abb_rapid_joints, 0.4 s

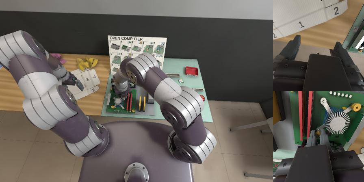R joints -44 42 32 77 0 30 -155, 371 111 62, 0 -1 -100, -32 95 0, 14. L joints 37 23 31 93 0 32 -38, 369 426 152, 1 0 -100, 0 -100 0, 94. Torso joints 806. Base. Camera 8 6 808, 48 2 -88, 5 -100 0
T_ROB_R: MoveAbsJ [-43.9,41.6,31.7,77.3,-0.1,29.8,-154.7], vmax, fine, tool0;
T_ROB_R: g_MoveTo 13.8;
T_ROB_L: MoveAbsJ [37.4,22.6,31.3,93.4,0.1,32.3,-37.5], vmax, fine, tool0;
T_ROB_L: g_MoveTo 94.0;
Set_torso [806.1];
Set_base [0.0,0.0,0.0];

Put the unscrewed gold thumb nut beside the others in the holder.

T_ROB_R: MoveAbsJ [-38.6,27.9,32.6,87.8,0.2,31.9,-139.0], vmax, fine, tool0;
T_ROB_R: g_MoveTo 0.0;
T_ROB_L: MoveAbsJ [37.3,22.6,31.2,93.3,0.1,32.3,-37.4], vmax, fine, tool0;
